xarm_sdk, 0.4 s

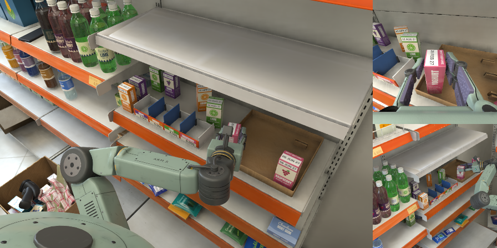R 656 -156 858, 95 -9 -29, -9 -100 0, 45. Base. Camera 70 -172 1417, 72 19 -67, 22 -97 -4
arm.set_servo_cartesian([656.5, -156.1, 857.8, 179.6, -73.2, -4.7])
arm.set_gripper_position(320)
base.move(0.0, 0.0, 0.0)

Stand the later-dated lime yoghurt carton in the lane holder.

arm.set_servo_cartesian([629.1, -154.1, 874.3, 179.7, -73.1, -4.9])
base.move(-0.1, 0.0, 0.0)
